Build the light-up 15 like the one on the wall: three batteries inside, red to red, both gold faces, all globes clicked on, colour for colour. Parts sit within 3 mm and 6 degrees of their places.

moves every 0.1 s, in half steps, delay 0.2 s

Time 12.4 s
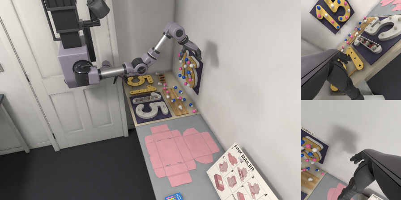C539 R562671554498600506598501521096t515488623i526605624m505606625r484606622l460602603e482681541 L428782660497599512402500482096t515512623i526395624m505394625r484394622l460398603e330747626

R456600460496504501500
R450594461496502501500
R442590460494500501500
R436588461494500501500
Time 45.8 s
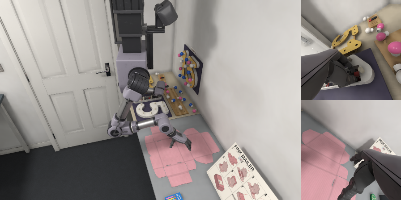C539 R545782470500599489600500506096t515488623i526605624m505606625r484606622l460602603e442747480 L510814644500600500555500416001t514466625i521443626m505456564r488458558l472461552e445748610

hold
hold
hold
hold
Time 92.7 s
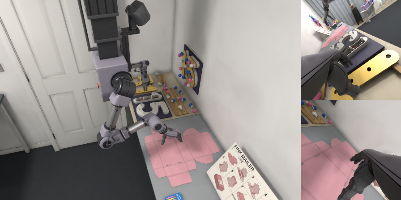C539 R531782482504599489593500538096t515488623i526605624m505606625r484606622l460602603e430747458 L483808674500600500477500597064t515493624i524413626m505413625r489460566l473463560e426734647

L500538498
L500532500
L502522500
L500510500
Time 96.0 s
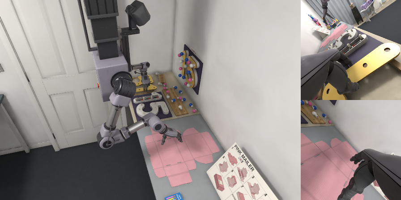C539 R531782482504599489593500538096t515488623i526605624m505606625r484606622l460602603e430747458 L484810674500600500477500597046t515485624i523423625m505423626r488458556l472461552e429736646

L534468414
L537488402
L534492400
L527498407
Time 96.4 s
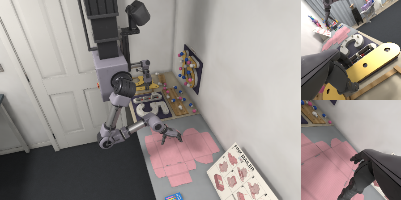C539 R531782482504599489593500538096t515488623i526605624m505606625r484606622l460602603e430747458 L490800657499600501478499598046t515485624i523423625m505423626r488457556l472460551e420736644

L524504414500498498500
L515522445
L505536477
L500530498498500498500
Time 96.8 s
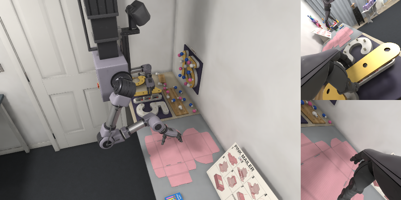C539 R531782482504599489593500538096t515488623i526605624m505606625r484606622l460602603e430747458 L495801641500600501477499597046t515485624i523423625m505423626r488457556l472460551e419744634

L500516500
hold
L500502500
hold
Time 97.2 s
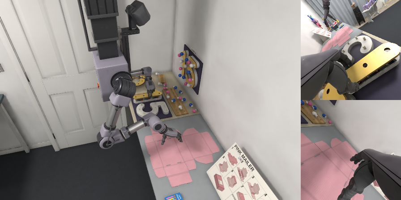C539 R531782482504599489593500538096t515488623i526605624m505606625r484606622l460602603e430747458 L495805640500600500477500597046t515485624i523423625m505423626r488457556l472460551e420745631

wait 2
L500500500
L500502500502500500500
L500506500
L500510500502500500500
L500512500
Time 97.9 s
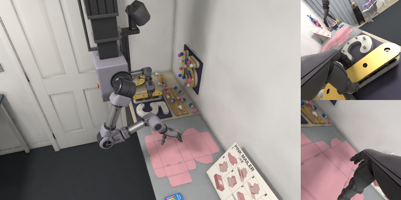C539 R531782482504599489593500538096t515488623i526605624m505606625r484606622l460602603e430747458 L495806640501600501477500597046t515485624i523423625m505423626r488457556l472460551e420745631

L500510500
L500510500
L500510500
L500512500
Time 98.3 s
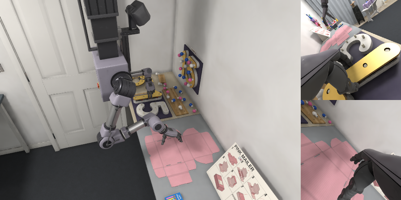C539 R531782482504599489593500538096t515488623i526605624m505606625r484606622l460602603e430747458 L495808640501600501477499597046t515485624i523423625m505423626r488457556l472460551e421746630

L500512500
L500510502
L500508502
L500506500
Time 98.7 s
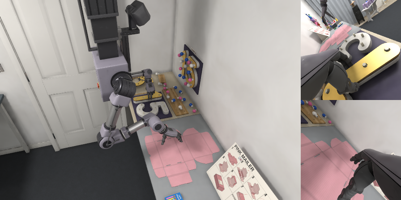C539 R531782482504599489593500538096t515488623i526605624m505606625r484606622l460602603e430747458 L494811640501600501477499597046t515485624i523423625m505423626r488457556l472460551e422747629

hold
L500502500
hold
Lt503477495m500512496
Lt502488498i500506499m500506498
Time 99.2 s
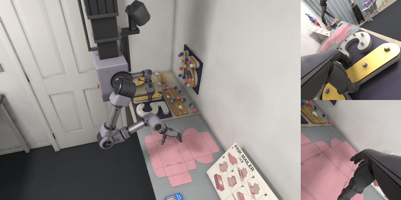C539 R531782482504599489593500538096t515488623i526605624m505606625r484606622l460602603e430747458 L495812640501600501477499597046t515485624i523423625m505423625r488457556l472460551e422747628

Lt499500500i500500501m500500501
Lt499500500i500499500m500499500
Lt500501500m500499500
Li500499500m500499500
Lt500501500i500499500m500499500
Lt500504500i500495500m500495500
Lt500507500i501494500m500493500r500502504l500501504
Lt500504500r500501505
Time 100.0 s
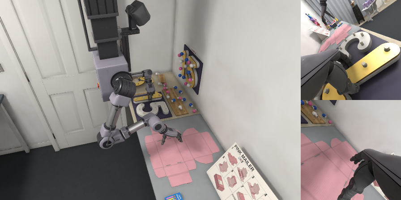C539 R531782482504599489593500538096t515488623i526605624m505606625r484606622l460602603e430747458 L495812640501600501477499597053t515488624i523420626m505420626r488457556l472460551e422747628

Lr500501505l500501504
Lr500501505l500501504
Lr500501505l500501504
L500488502500498500500t500501500i500498500m500499500r500501504
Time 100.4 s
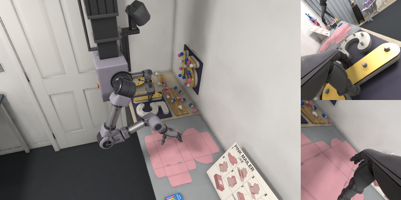C539 R531782482504599489593500538096t515488623i526605624m505606625r484606622l460602603e430747458 L495812640501600501477499597062t515492624i524415626m505414626r488458561l473461555e422747628

L499464506500492500500r500501502
L493444523500482500500l500500501
L487436548500472500500
L483446569500464500500
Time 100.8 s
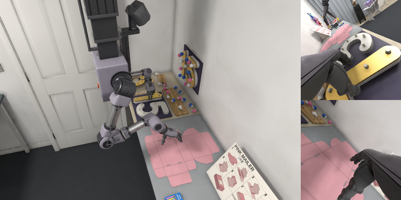C539 R531782482504599489593500538096t515488623i526605624m505606625r484606622l460602603e430747458 L495807641501600501473499596064t515493624i524413626m505414626r489460566l473462559e421746630

L483460579498460500500
L481476581498460498500
L481484581500460498500
L479490582500460500500
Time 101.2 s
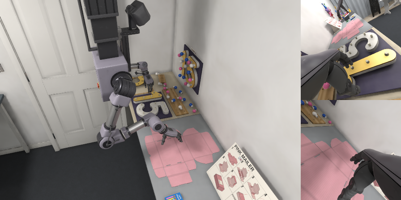C539 R531782482504599490593500538096t515488623i526605624m505606625r484606622l460602603e430747458 L491797657500600501447499585064t515493624i524413626m505413626r489460566l473462559e409730648

L481492579500460500500
L483496577500460498500
L482498575500460498500
L482498575500462500500
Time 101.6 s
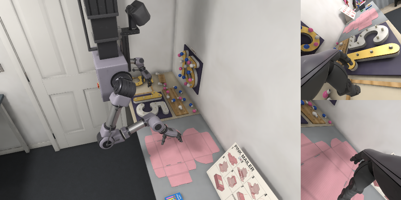C539 R531782482504599490593500538096t515488623i526605624m505606625r484606622l460602603e430747458 L487795674500600501425500566064t515493624i524413626m505413626r489460566l473462559e404717656

L482498575500462500500
L483498577500460500500
L483500577502460500500
L483502577502460500500
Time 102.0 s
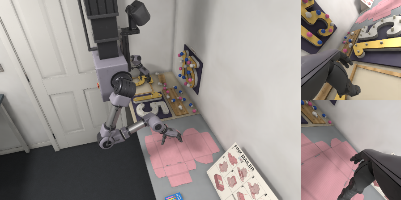C539 R531782482504599489593500538096t515488623i526605624m505606625r484606622l460602603e430747458 L484794687500600500411500546064t515493624i524413626m505413626r489460566l473462559e404713659

L481504579500460500500
L481506581500460500500
L481508583500460500500
L481522581502460500500
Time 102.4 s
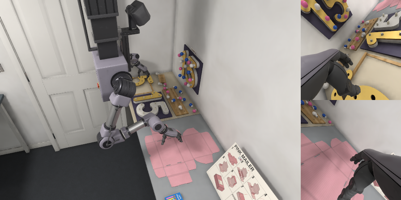C539 R531782482504599489593500538096t515488623i526605624m505606625r484606622l460602603e430747458 L480795706500600500401500515064t515493624i524413626m505413626r489460566l473462559e406711660

L483542577502460500500
L488556556500468500500
L494558529500478500500
L499542508502490502500
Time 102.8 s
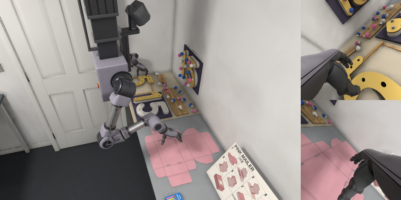C539 R530782482504599489593500538096t515488623i526605624m505606625r484606622l460602603e430747458 L477802721501600499401501488064t515493624i524413626m505413626r489460566l473462559e415719658

hold
L500504500
hold
hold
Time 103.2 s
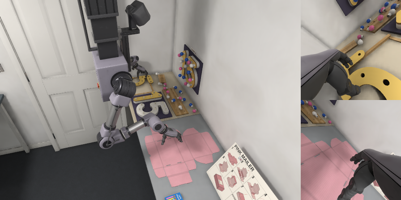C539 R531782482504599489593500538096t515488623i526605624m505606625r484606622l460602603e430747458 L477808722500600500401500484064t515493624i524413626m505413626r489460566l473462559e420723656

hold
L500512502
L498524502
L500536500
L500538500
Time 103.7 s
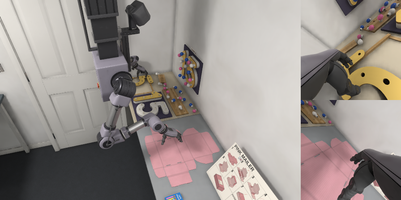C539 R530782482504599489593500538096t515488623i526605624m505606625r484606622l460602603e430747458 L477809722500600500401500484064t515493624i524413626m505413626r489460566l473462559e422724656

L500534500
L500522500
hold
L500504500
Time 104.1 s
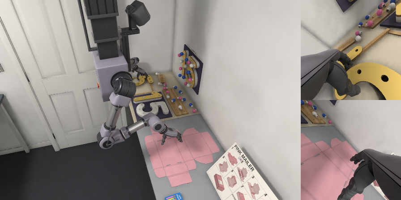C539 R531782482504599489593500538096t515488623i526605624m505606625r484606622l460602603e430747458 L477816722501600500401501484064t515493624i524413626m505413626r489460566l473462559e433724656

L500500500
Lt500498500i500501500m500502500
Lt500495500i500504500m500505500
hold
